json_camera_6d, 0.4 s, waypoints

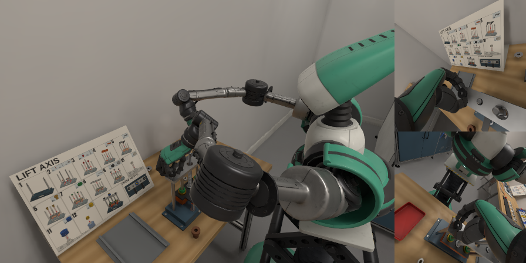R 31 66 890, -1 86 51, 82 30 -49, 24, tips 15 26 125, 24 65 125, 6 65 125, -10 40 66, -22 39 59. L -86 138 769, -2 85 52, 99 -7 14, 25, tips 15 -27 124, 24 -67 125, 7 -67 125, -10 -41 66, -21 -39 60. Base. Camera 1498, 1 -86 -51
{"right": {"position": [0.031, 0.066, 0.890], "rotation": [0.578, -0.417, 0.702, 0.816, 0.300, -0.494], "gripper": 0.024, "thumb": [0.015, 0.026, 0.125], "index": [0.024, 0.065, 0.125], "middle": [0.006, 0.065, 0.125], "ring": [-0.010, 0.040, 0.066], "little": [-0.022, 0.039, 0.059]}, "left": {"position": [-0.086, 0.138, 0.769], "rotation": [-0.156, -0.517, 0.842, 0.988, -0.066, 0.143], "gripper": 0.025, "thumb": [0.015, -0.027, 0.124], "index": [0.024, -0.067, 0.125], "middle": [0.007, -0.067, 0.125], "ring": [-0.010, -0.041, 0.066], "little": [-0.021, -0.039, 0.060]}, "base": [0.000, 0.000, 0.000]}

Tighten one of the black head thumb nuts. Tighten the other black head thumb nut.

{"right": {"position": [0.032, 0.066, 0.890], "rotation": [0.757, -0.330, 0.564, 0.653, 0.399, -0.643], "gripper": 0.005, "thumb": [0.019, 0.059, 0.112], "index": [0.022, 0.051, 0.121], "middle": [0.006, 0.052, 0.119], "ring": [-0.010, 0.040, 0.063], "little": [-0.021, 0.040, 0.056]}, "left": {"position": [-0.086, 0.138, 0.768], "rotation": [0.059, -0.520, 0.852, 0.998, 0.045, -0.041], "gripper": 0.018, "thumb": [0.016, -0.035, 0.124], "index": [0.023, -0.065, 0.125], "middle": [0.007, -0.063, 0.124], "ring": [-0.010, -0.041, 0.065], "little": [-0.021, -0.039, 0.060]}, "base": [0.000, 0.000, 0.000]}
